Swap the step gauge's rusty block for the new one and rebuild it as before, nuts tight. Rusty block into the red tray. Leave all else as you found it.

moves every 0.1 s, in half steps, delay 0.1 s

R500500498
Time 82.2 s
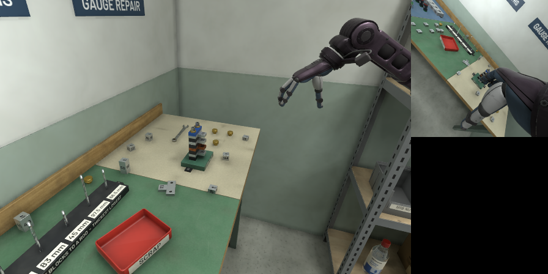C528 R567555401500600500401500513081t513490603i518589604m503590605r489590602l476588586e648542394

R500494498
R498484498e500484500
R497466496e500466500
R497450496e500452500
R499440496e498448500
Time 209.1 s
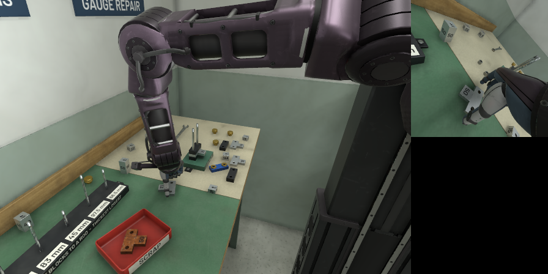C528 R475621393500600501495499600052t512496605i513584605m505536562r491534555l482533550e482515350

hold
hold
hold
Rt500505500i500494500
hold
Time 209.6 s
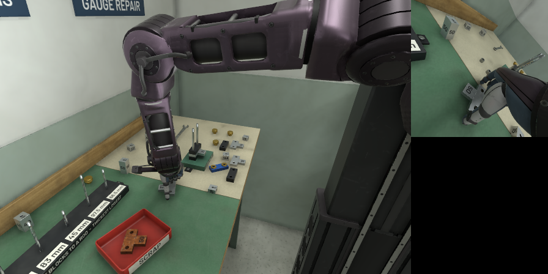C528 R475622393500600501495499600050t513497605i513582605m505536562r491534555l482533550e483515350

Ri500495500
Rt500504500i500495500
Rt500504500i500495500
Rt500504500i500495500
Rt501500500i500499500
Rt500506500i500494500m500500499l500500499
Rt501512500i501488500m500500498r500500498l501500498
Rt500516500i501484500m500500497
R502496498500490500500m500500497r500500498l501500498
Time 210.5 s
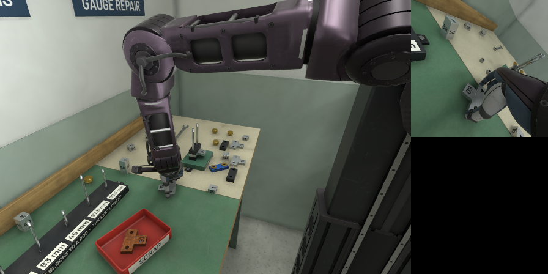C528 R475622393500600501495499600039t513503605i513573605m505536561r492534554l482533549e483515350

R502494498500476500500t500516499i501483499m500500497r500500498l501500498
R502494500500454500500m500500497r500500498
R502492500500434502500r500500498l500500498
R502494500500420502500m500500497r500500498l500500498
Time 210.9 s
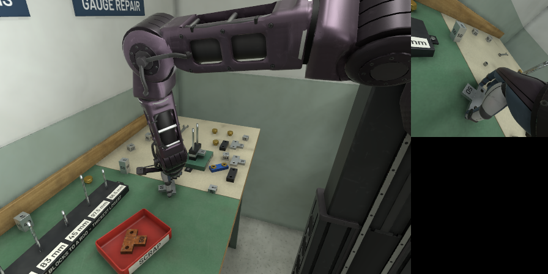C528 R475622394500600501470499595038t512504604i513573606m505536557r492534552l483533547e483515351

R501494496498414500500
R501496496498410500500m500500498r500500498l500500498
R503496495500410500500
R503498495500410500500t501517500i501484499m500501498r500501498l500501499
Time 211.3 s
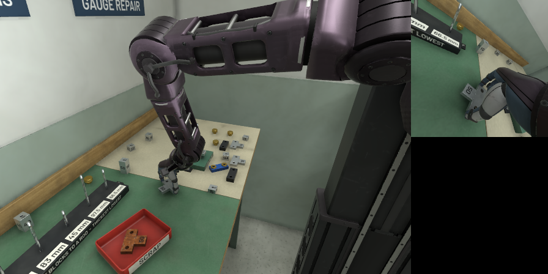C528 R475621394499600500423499564038t512504604i513573606m505536554r492533549l482533544e485517355

R502498498500410500500
R502498498500410500500
R502498498500410500500
R501500496500410500500m500501500r500501499l500501499
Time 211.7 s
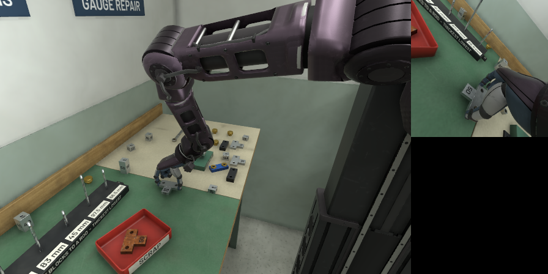C528 R475621393500600500401499511039t512504605i513573606m505537553r492534548l482534544e488521360

R502500498500410500500
R504500497500412500500
R504502497500412500500
R501502496500418500500
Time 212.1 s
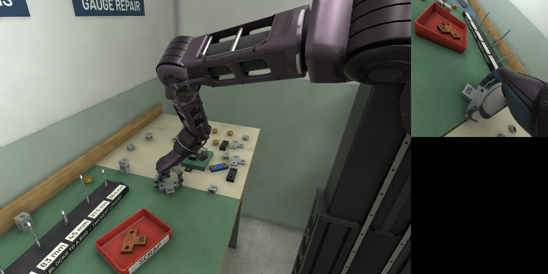C528 R475622393500600500411500454039t512504605i513573606m505538553r492535548l482535543e493526366

R501502496500432500500
R502502498500456500500
R502500498500478500500
hold
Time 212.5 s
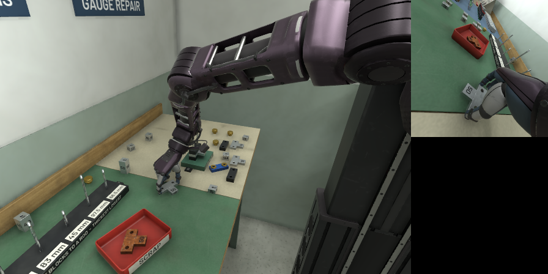C528 R475622393500600500431500427039t512504605i512573606m505538553r492535548l482535543e497530368

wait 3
R501498496500500500500
hold
hold
Rt501509500i501491500
Rt500501500i500499500
Rt500498500i500502500
Rt500496500i500504500
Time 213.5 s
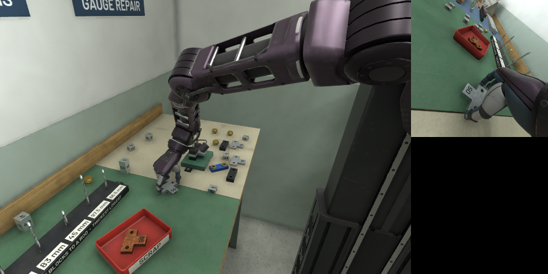C528 R475622393500600500432500427042t512502605i512575605m505538553r492535548l482535543e497530368

Rt500493500i500508500m500499502r500500501l500500501
Rt500493500i500508500m500499505r500498503l500499503
Rt500497500m500498506r500499505
Rm500499506l500499504
R502490498m500500505r500500502
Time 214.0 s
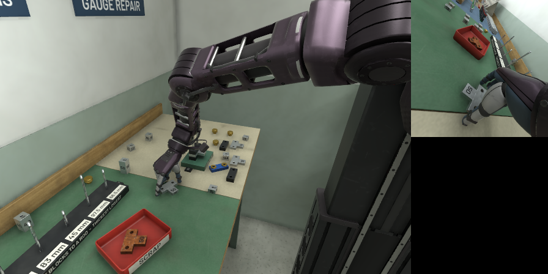C528 R475622393500600500432500427052t512495605i512583605m505536558r492534551l482534546e497530368

R502470498500502500500r500500502l500500502
R502460498498506500500l500500501
R502466498498514502500r500500502l500500501
R502480498497524505500r500500502
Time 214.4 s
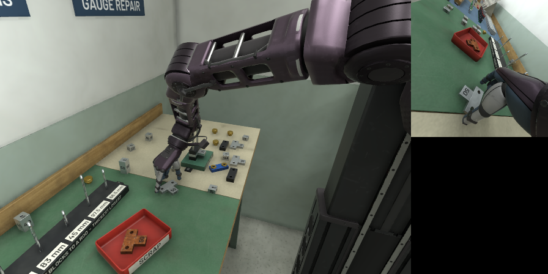C528 R475617393500600499430499429051t512496605i512583606m505537562r492534554l482533548e494526367

R502490498495534507500l501499502
R504496497491540508500
R504498497491542508500
R504500497491542508500
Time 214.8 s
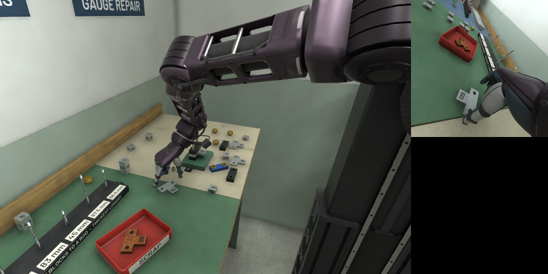C528 R475616393495600495416493446051t512496605i512583606m505537562r492534555l482532550e493525366

R504500497493542507500
R504500497493542507500
R502498498493542507500
R502498498493542507500
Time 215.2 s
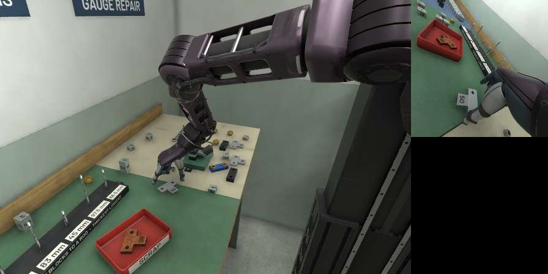C528 R475616393489599493405487471051t512496605i512583606m505537562r492534555l482532550e492524365

R504498497493542507500
R504500497493542507500
R504500497493542507500
R503500495491542508500
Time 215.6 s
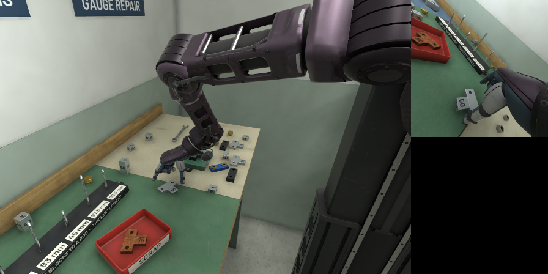C528 R475616393482598492402482499051t512496605i512583606m505537562r492534555l482532550e491524364

R504500497493542507500
R502500498493542507500
R502498498493542507500
R504498497493542507500
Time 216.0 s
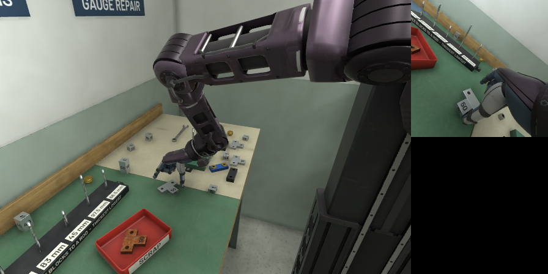C528 R475616393475597493406478527051t512496605i512583606m505537562r492534555l482532550e490523363

R503500495493540507500
R503500495493540507500
R501500496493542507500
R502498498491542508500
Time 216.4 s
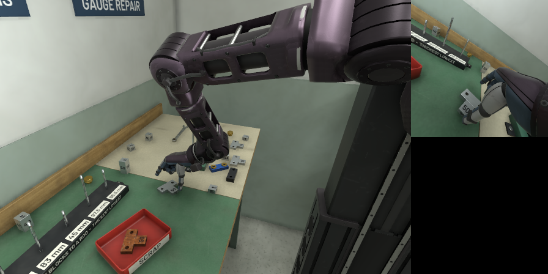C528 R475616393469595496418475552051t512496605i512583606m505537562r492534555l482532550e489523361

R502500498493542505500
R503500495493542507500
R503500495493542507500
R503498495493542507500
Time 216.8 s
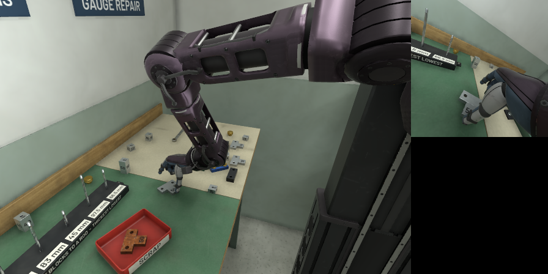C528 R475616393464593500437475574051t512496605i512583606m505537562r492534555l482532550e488522358

R502498498493542507500
R501500496493542507500
R501500496493542507500
R501500496493542507500
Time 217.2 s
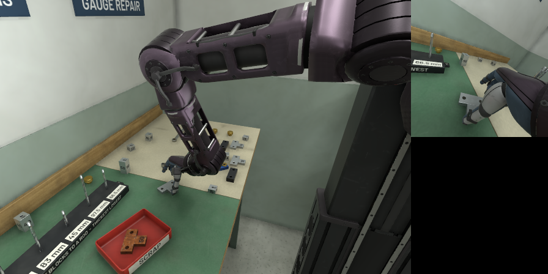C528 R475616393461592505458477588051t512496605i512583606m505537562r492534555l482532550e486521357

R502498498491542508500
R501498496491542508500
R501498496493542505500
R501500496493542505500
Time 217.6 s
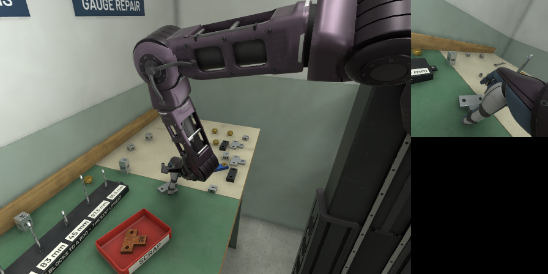C528 R475616393459590512488481597051t512496605i512583606m505537562r492534555l482532550e484519353

R501500496493542507500
R501500496493542507500
R502500498493542507500
R502498498493542507500
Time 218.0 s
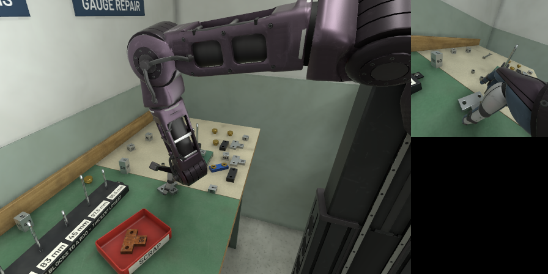C528 R475616393459589519516486598051t512496605i512583606m505537562r492534555l482532550e483517351

R500498498493542507500
R501498496493542507500
R501500496493542507500
R502498498493542505500
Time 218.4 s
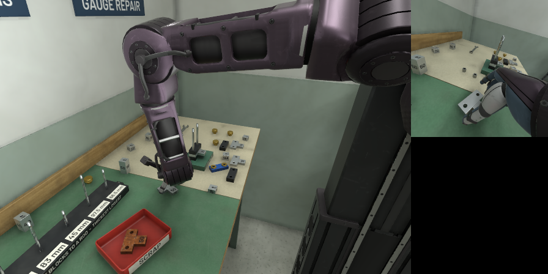C528 R475616393461588526543492590051t512496605i512583606m505537562r492534555l482532550e482515350

R500498498493540505500
R500500498493536505500
R501504496495528505500
R503504495497518505500
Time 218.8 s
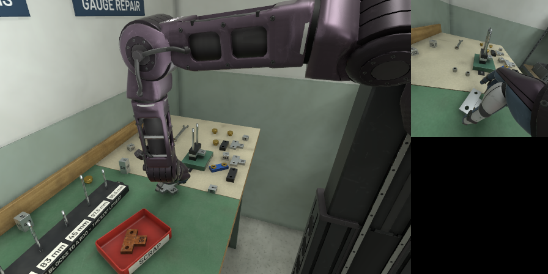C528 R475617393465588531564498577051t512496605i512583606m505537562r492534555l482532550e482515349

R504502497
hold
hold
hold
hold
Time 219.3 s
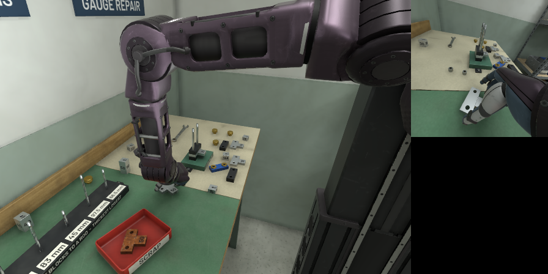C528 R475617393466588532568500573051t512496605i512583606m505537562r492534555l482532550e482515349

R502498502
hold
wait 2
R502512498
R502524500
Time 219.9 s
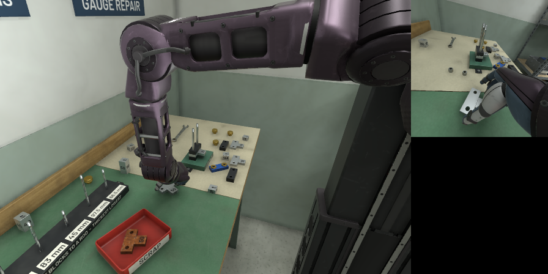C528 R475617393466588532568500573051t512496605i512583606m505537562r492534555l482532550e482515349

R502530500
R502524500
R502514498
R501504496500500500500
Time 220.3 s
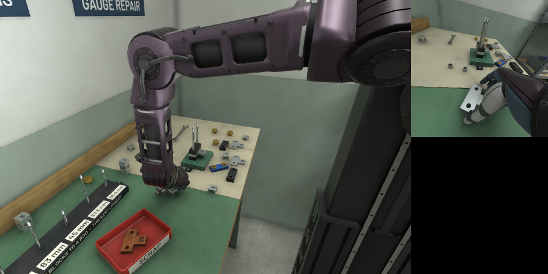C528 R475622394466588532568500573051t512496605i512583606m505537562r492534555l482532550e484520352

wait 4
Rt500504500i500496500
hold
hold
Rt500504500i500497500
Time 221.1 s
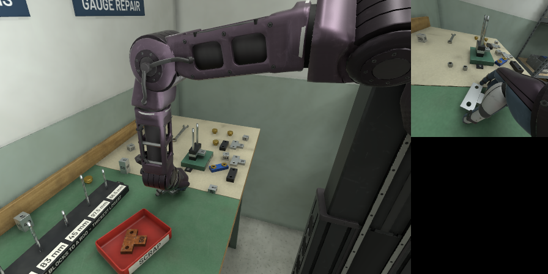C528 R475622393466588532568500573045t513500605i512578606m505537562r492534555l482532550e484520352

Ri500496500
Rt499504500
Rt499504500i500497500
Rt499504500i500496500
Rt499504500
Rt499501500i500501500
Rt499505500i500496500l500501499
Rt500511500i501490500m500500498r500500498l500500498
R502498498t500516500i501484500m500500497
R502486500r500500497l501500498
R502470500500496500500t500517499i501485499m500500497l501500498
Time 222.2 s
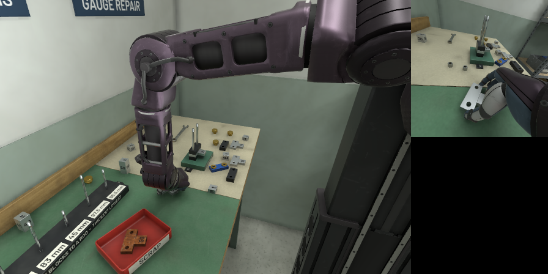C528 R475622393466588532568500573039t513504605i513573606m505537559r492534553l482533548e484520352

R502440500500492500500r500500498
R502416498500488500500m500500497r500500498l500500498
R504396499502486500500t502516499i501484499r500500498l500500498
R505388503502484500500e483414434
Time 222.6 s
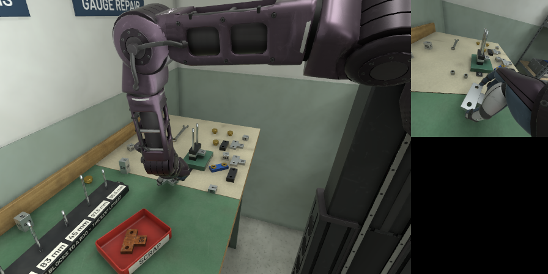C528 R475611393464588530564500577038t512504604i513574606m505537557r492534551l483533546e481511347

R510386513502482500500m500500498r500500498l500500498e493414444
R514388526500480500500
R528404548500478500500
R538420569500478500500m500501498r499501498l500501499
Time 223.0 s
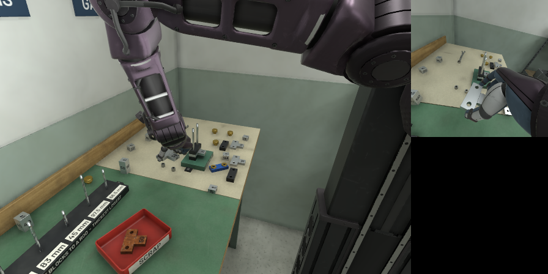C528 R477588398460588525552500585038t513504604i512573606m505537555r492534549l482533544e479492335

R549454587500480500500e509496545
R553478599502482500500e507532554
R556494604502482500500e502562548
R553498601500482500500e504580546
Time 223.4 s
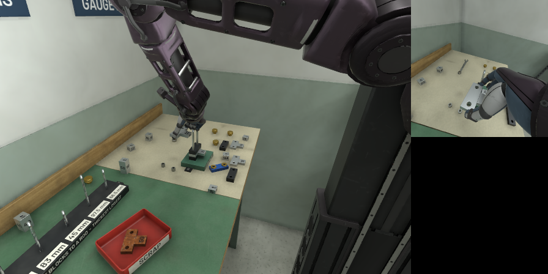C528 R486582416457588520541500591039t513504604i512573606m505538553r491535548l482534543e481495344

R552500595500484500500
R549502587500486500500
R537510563500490500500
R522516537500494500500
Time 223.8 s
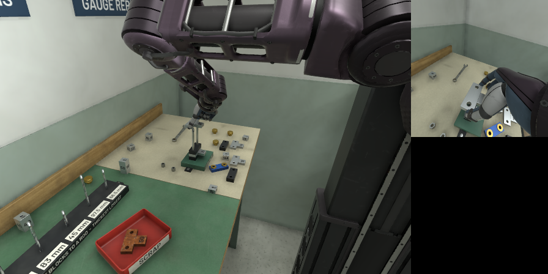C528 R495584432456588515532500595039t513504604i512574606m505538553r491535548l482534543e483510353

R510514513
hold
R501498496502500500500
hold
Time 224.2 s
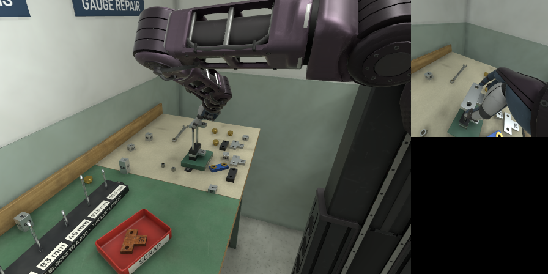C528 R496586434456588515531500595039t513504604i512573606m505538553r491535548l482534543e484513355

hold
R502498498
hold
hold
R501498496
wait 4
R499496496500500498500
R499498496499500496500
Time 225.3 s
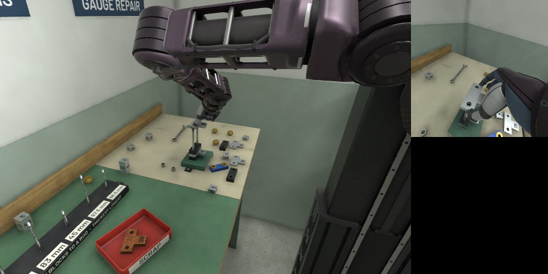C528 R496586434456589515531500595039t513504604i512573606m505538553r491535548l482534543e484513354

R499500496
R502504498
R502504498
R502506498
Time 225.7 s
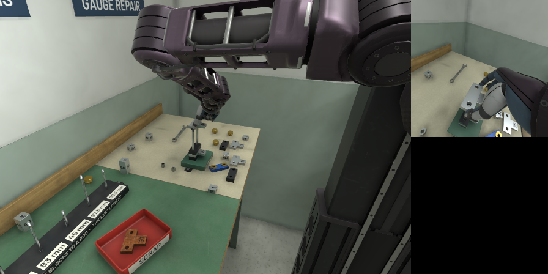C528 R496586434457589514531500595039t513504604i512573606m505538553r491535548l482534543e484513354

R501506496
R501508496
R502508498
R502508498
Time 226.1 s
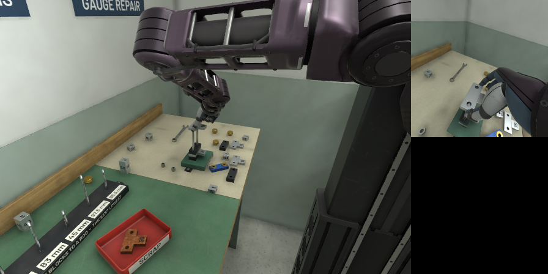C528 R496588434457589514531500595039t513504604i512573606m505538553r491535548l482534543e484514355

hold
hold
hold
R501512496
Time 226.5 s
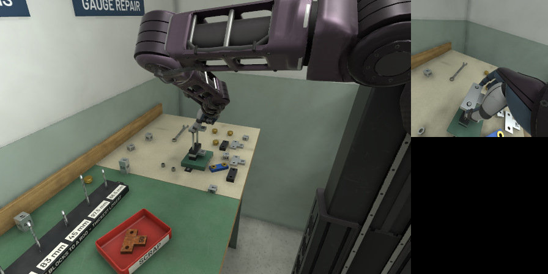C528 R496589434457589514531500595039t513504604i512573606m505538553r491535548l482534543e484514355

R501528496
R502542498
R502546498
R502546498
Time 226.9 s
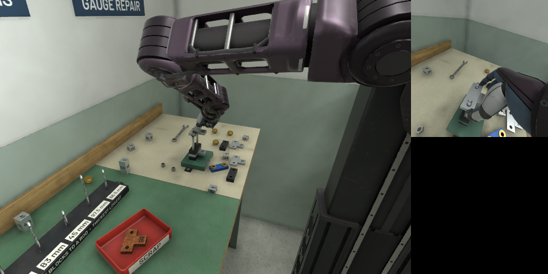C528 R496595434458589514531500595039t513504604i512573606m505538553r491535548l482534543e486519356

R501544496
R502542498
R501540496
R501532496
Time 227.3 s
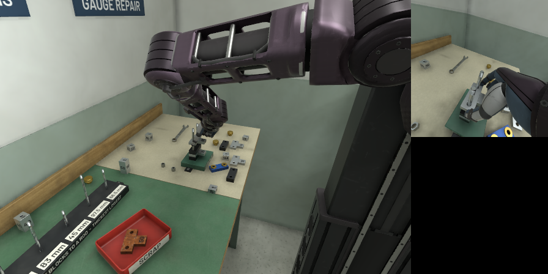C528 R496604434457589514531500595039t513504604i512573605m505538553r491535548l482534543e488524358

R502520498
R502508498
hold
hold
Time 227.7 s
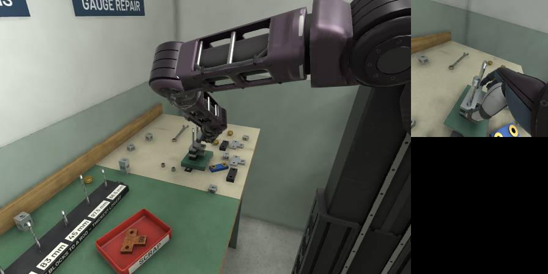C528 R496607434457589515531500595039t513504604i512574606m505538553r491535548l482534543e489526358

Rt500508500i500492500
Rt499500500i499500500
Rt500498500i500502500
Rt500496500i500504500
Rt500492500i501508500m500499502r500500502l500500501
Ri501508500m500499505r500498503l501498502
Ri501505500m500498506r500499505l500499504
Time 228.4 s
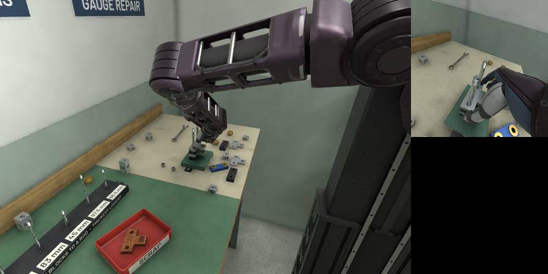C528 R496607434457589514531500595051t513496604i513582605m505537555r491534549l482533544e489526358

Rt500499500i500501500m500499506r500500503
R502488498m500500505r500500502
R503470495r500500502l501500501
R519460491l501500501
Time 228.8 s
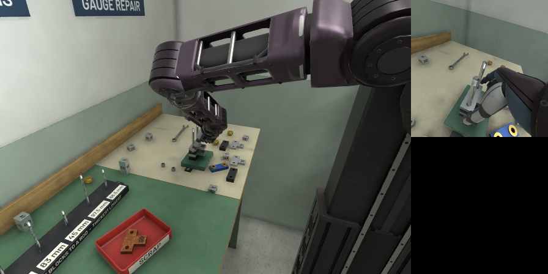C528 R496606434457589514531500595052t513495604i513583606m505536562r492533553l482533547e488525358

R546462482r500500502l501500501
R571482466l500500502
R587502449500500502500
R591520434r500501501
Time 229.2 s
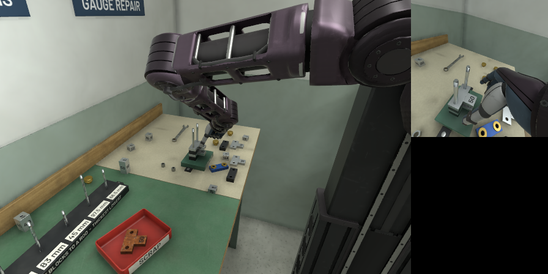C528 R507602429457589515531500595052t513495604i513583605m505536562r492533555l482532549e488524358

R587530425500498502500e514530510
R579542424500498502500e521538515
R572552429
R556556446500500502500
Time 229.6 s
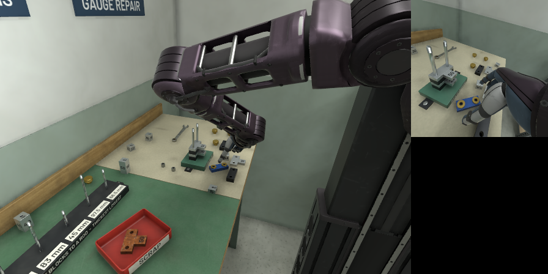C528 R522609415456589515531500595052t513495604i513583605m505536562r492534555l482532550e491531360

R535552464e524542510
R515536483e518524511
R507518493
hold
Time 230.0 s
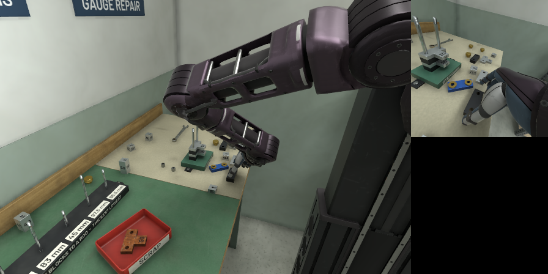C528 R526617411455588515531500595052t513495604i513583605m505536562r492534555l482532550e495537361

hold
hold
R500512498
R500526500
R502530498
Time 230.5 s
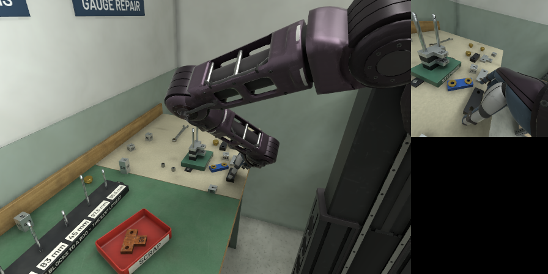C528 R526619411455588514531500595052t513495604i513583605m505536562r492534555l482532550e496539361

R502524498
hold
hold
hold
